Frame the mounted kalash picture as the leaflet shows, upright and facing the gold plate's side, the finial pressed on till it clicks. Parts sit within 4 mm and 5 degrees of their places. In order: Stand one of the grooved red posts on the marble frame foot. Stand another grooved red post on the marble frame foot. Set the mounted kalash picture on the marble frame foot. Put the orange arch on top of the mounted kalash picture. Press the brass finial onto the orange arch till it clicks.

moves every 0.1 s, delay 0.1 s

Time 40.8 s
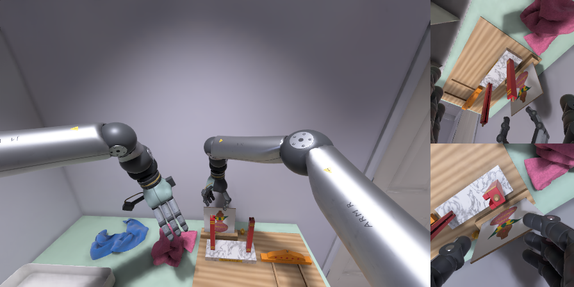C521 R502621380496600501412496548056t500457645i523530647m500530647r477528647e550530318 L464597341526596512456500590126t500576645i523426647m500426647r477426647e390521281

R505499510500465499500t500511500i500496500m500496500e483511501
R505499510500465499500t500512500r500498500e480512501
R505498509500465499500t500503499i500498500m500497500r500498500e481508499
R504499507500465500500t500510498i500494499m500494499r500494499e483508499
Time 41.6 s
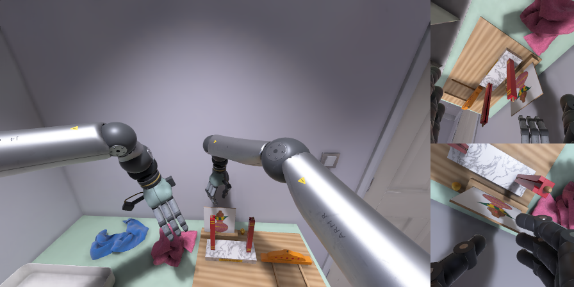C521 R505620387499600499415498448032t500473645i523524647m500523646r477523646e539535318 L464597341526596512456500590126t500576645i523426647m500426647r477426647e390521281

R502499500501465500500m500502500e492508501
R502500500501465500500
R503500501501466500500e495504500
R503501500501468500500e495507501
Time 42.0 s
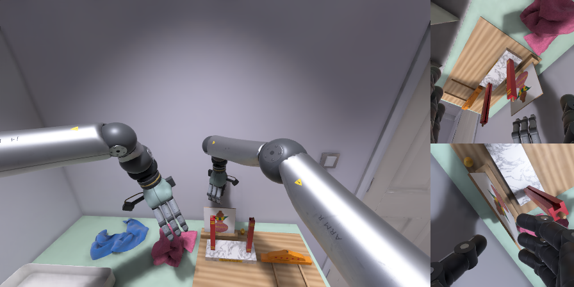C521 R506620388500600500453500412034t500473645i523525646m500525646r477525647e538535318 L464597341526596512456500590126t500576645i523426647m500426647r477426647e390521281

R501505500501472500500
R502510499500478500500e497511502
R502512498500486500500e497514503
R501511499e498513503
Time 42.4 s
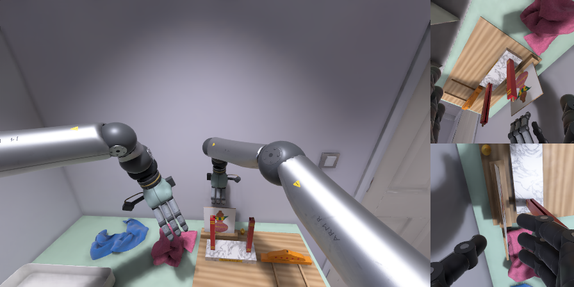C521 R506624389500600500490500400034t500473645i523525646m500525646r477525647e538538319 L464597341526596512456500590126t500576645i523426647m500426647r477426647e390521281

R502508499e497510502
R501504497500500500500
hold
R501498498
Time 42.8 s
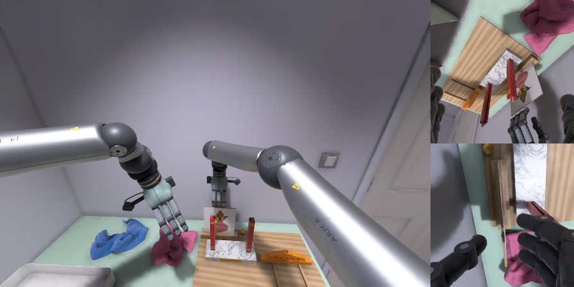C521 R506626389500600500492500400034t500473645i523525646m500525646r477525647e538540319 L464597341526596512456500590126t500576645i523426647m500426647r477426647e390521281

hold
hold
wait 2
R502500497
hold
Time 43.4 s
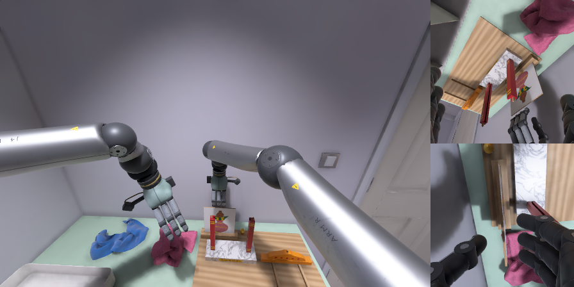C521 R506626389500600501492501400034t500473645i523525646m500525646r477525647e538540319 L464597341526596512456500590126t500576645i523426647m500426647r477426647e390521281

hold
hold
R501502497t500503500i500498500m500498500r500496499
R501506497t500505500i500496500m500496500r500494499
R501513497501499500500i500496500m500496500r500495500
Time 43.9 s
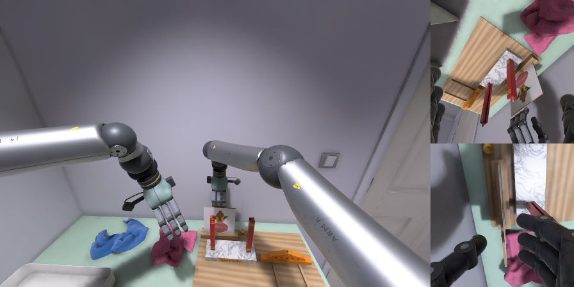C521 R506627389500600501492501400033t500474645i523524646m500525646r477525647e538540319 L464597341526596512456500590126t500576645i523426647m500426647r477426647e390521281

R501517496t500504500i500496500m500496500r500497500e501517504
R501521496t500505499r500498500
R501523497t500501500i500499500m500499500r500499500
R501521497t500502500r500499500
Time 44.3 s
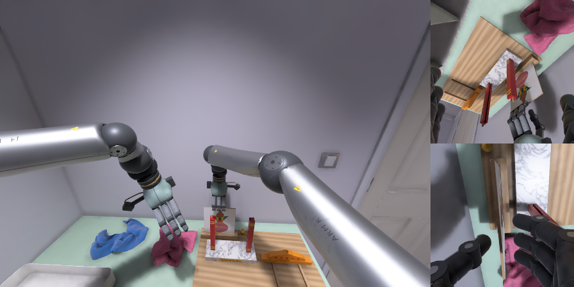C521 R506634388501600501492501400024t500479645i523520646m500520646r477520646e540545321 L464597341526596512456500590126t500576645i523426647m500426647r477426647e390521281

R500517497t500507498i500496499m500496499r500496499
R501511498t500501500i500500501m500500501r500499500
R501506498t500498500m500500501r500501500
R501502498i500501501r500502501
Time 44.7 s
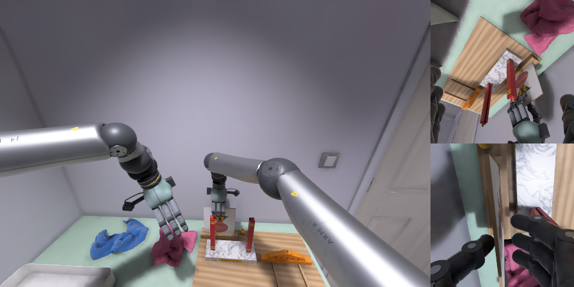C521 R506642388501600501492501400018t500483644i523518646m500519646r477517646e540550321 L464597341526596512456500590126t500576645i523426647m500426647r477426647e390521281

R501500498t500497501
Rt500500501i500497500m500497500r500499501
Rt500503501i500494500m500494500r500495500
Rt500504501m500494500r500494500
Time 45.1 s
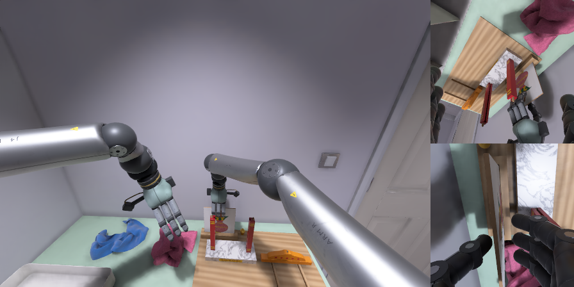C521 R506642388501600501492501400022t500480645i523519647m500519647r477519647e540550321 L464597341526596512456500590126t500576645i523426647m500426647r477426647e390521281

Rt500505500i500494499m500494499r500494499
Rt500506500i500494500m500494500r500494500
Rt500506500i500494500m500494500r500494500
Rt500506500i500495500m500495500r500495500
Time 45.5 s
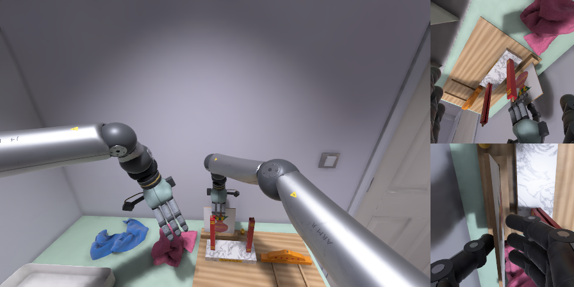C521 R506642388501600501492501400010t500484645i523512647m500512647r477513647e540550321 L464597341526596512456500590126t500576645i523426647m500426647r477426647e390521281

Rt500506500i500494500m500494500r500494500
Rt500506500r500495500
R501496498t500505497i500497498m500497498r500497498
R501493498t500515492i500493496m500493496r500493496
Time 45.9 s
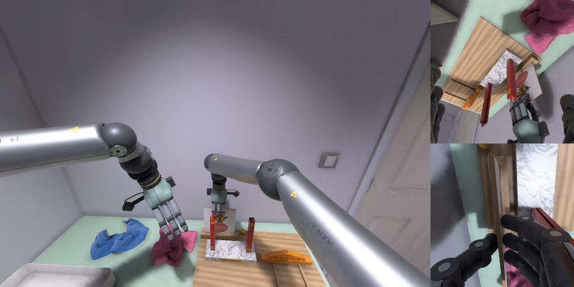C521 R506642388501600501492501400001t500489646i523507648m500507648r477507647e540550321 L464597341526596512456500590126t500576645i523426647m500426647r477426647e390521281

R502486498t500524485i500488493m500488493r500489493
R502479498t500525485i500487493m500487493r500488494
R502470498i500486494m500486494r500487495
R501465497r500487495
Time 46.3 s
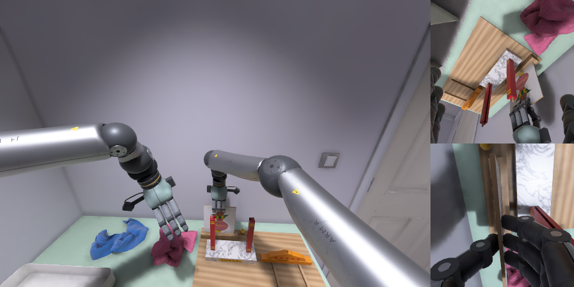C521 R506637388501600501492502400000t500491644i523507646m500507646r477507646e540546321 L464597341526596512456500590126t500576645i523426647m500426647r477426647e390521281

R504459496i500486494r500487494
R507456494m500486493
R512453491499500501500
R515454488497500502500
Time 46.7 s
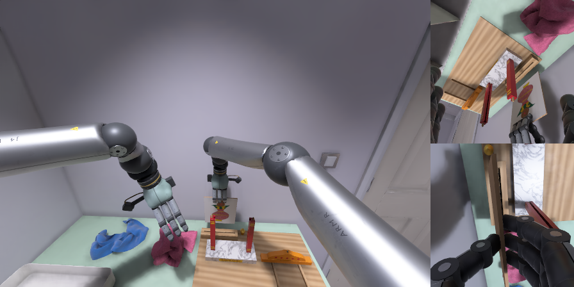C521 R508618387500600502493502400000t500491644i523507647m500507647r477507647e543533318 L464597341526596512456500590126t500576645i523426647m500426647r477426647e390521281

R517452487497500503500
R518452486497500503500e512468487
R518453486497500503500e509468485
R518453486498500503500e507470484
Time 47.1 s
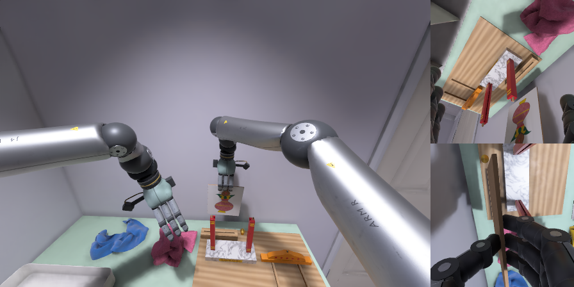C521 R513600383497600498493498400000t500491644i523507647m500507647r477507646e549522315 L464597341526596512456500590126t500576645i523426647m500426647r477426647e390521281

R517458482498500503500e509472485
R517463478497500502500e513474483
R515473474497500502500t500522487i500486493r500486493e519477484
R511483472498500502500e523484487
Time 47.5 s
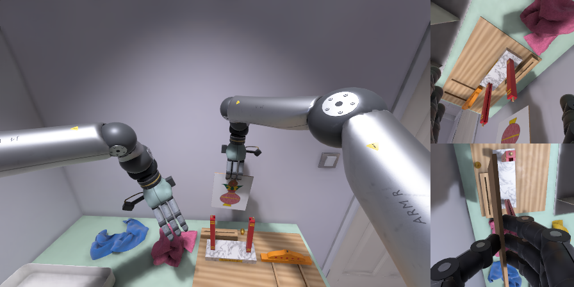C521 R521580375492600495493495400000t500491644i523507647m500507647r477507646e559506305 L464597341526596512456500590126t500576645i523426647m500426647r477426647e390521281

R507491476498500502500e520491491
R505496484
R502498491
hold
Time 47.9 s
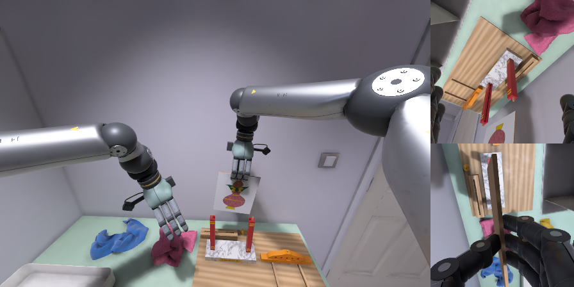C521 R523577367490599493493493401000t500491644i523507647m500507647r477507646e565503302 L464597341526596512456500590126t500576645i523426647m500426647r477426647e390521282

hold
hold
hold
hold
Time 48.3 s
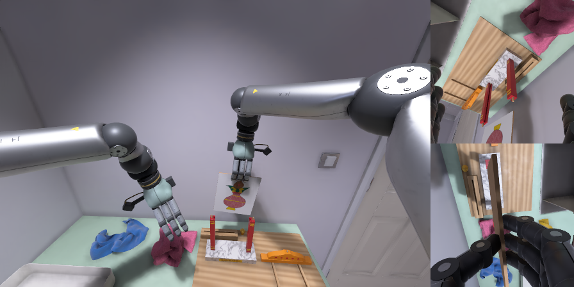C521 R523577366490599493493492401000t500491644i523507647m500507647r477507646e566503302 L464597341526596512456500590126t500576645i523426647m500426647r477426647e390521281

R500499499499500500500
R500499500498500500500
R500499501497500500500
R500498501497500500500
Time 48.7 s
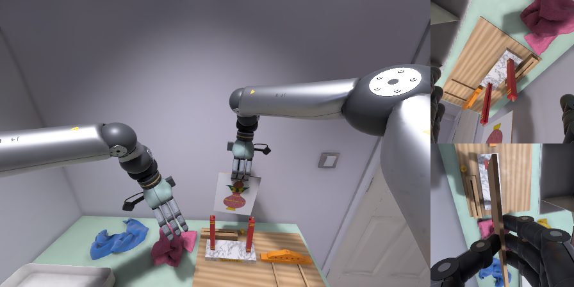C521 R523577366490599491493490401000t500491644i523507647m500507647r477507646e564503302 L464597341526596512456500590126t500576645i523426647m500426647r477426647e390521281

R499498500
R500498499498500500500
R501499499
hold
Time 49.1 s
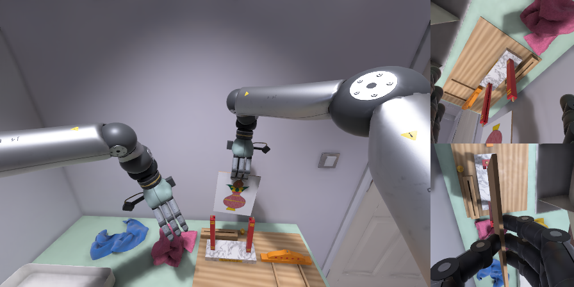C521 R523576367490599487493486401000t500491644i523507647m500507647r477507646e559503303 L464597341526596512456500590126t500576645i523426647m500426647r477426647e390521281

hold
hold
R501501498
R501503498
R501507498500500499500
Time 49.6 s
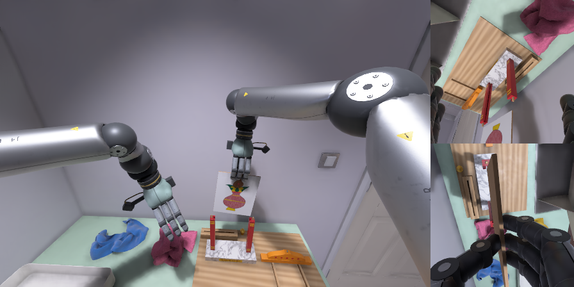C521 R523577367490599487493486401000t500491644i523507647m500507647r477507646e559504303 L464597341526596512456500590126t500576645i523426647m500426647r477426647e390521281

R501510498t500522488i500485493m500485493
R500511498
R500511498
R500510498500500499500
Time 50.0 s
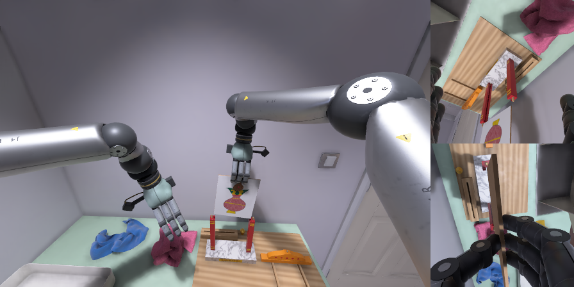C521 R523580367491599487493486401000t500491644i523506647m500507647r477507646e560505304 L464597341526596512456500590126t500576645i523426647m500426647r477426647e390521281

R500509498500500498500
R497507498500499497500
R494506499500499496500
R492506499500500495500
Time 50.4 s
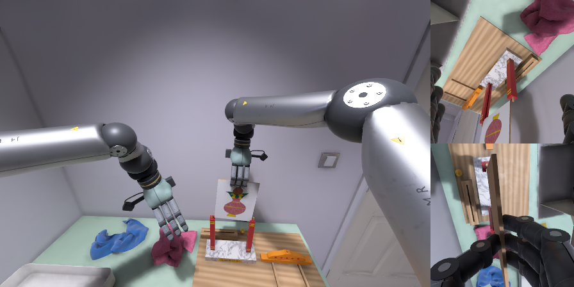C521 R522585367494599487493486401000t500491644i523506647m500507647r477507646e559507306 L464597341526596512456500590126t500576645i523426647m500426647r477426647e390521281

R492506499500500495500
R494508499500500496500
R496511498
R499512498
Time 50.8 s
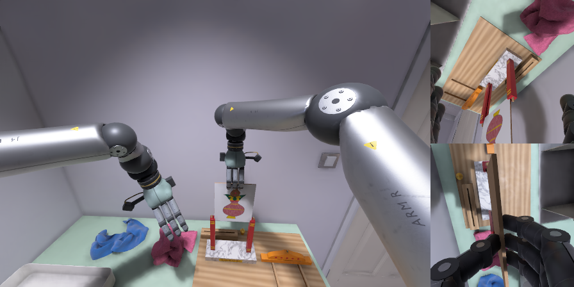C521 R519588368501599486493486401000t500491644i523506647m500507647r477507646e552509307 L464597341526596512456500590126t500576645i523426647m500426647r477426647e390521281

R500513498
R500510498
R500505499
R500502498
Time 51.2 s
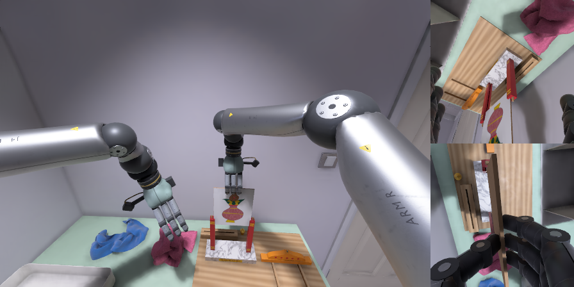C521 R518593367501599486492486401000t500491644i523506647m500507647r477507646e553511309 L464597341526596512456500590126t500576645i523426647m500426647r477426647e390521281

hold
hold
hold
R501503499
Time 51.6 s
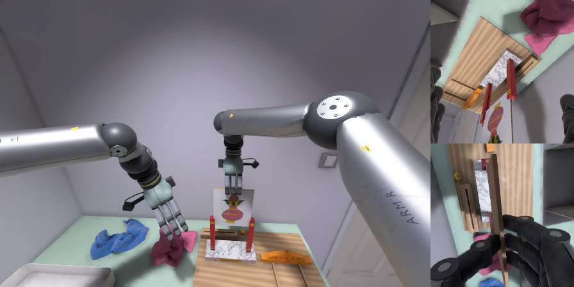C521 R518594367501599486492486401000t500491644i523506647m500507647r477507646e554511309 L464597341526596512456500590126t500576645i523426647m500426647r477426647e390521281

R501508499t500521489
R501517498
R501525498
R501532498
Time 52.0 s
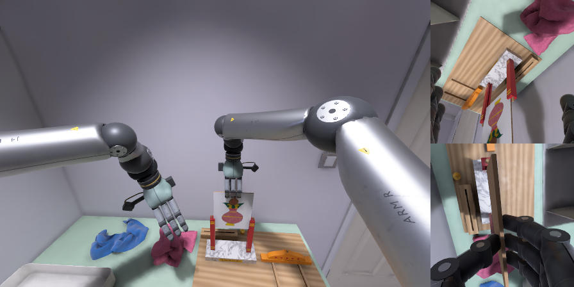C521 R518600367501599486492486401000t500491644i523506647m500506647r477507646e555513310 L464597341526596512456500590126t500576645i523426647m500426647r477426647e390521281

R501536499
R501538499
R500537498
R501536498
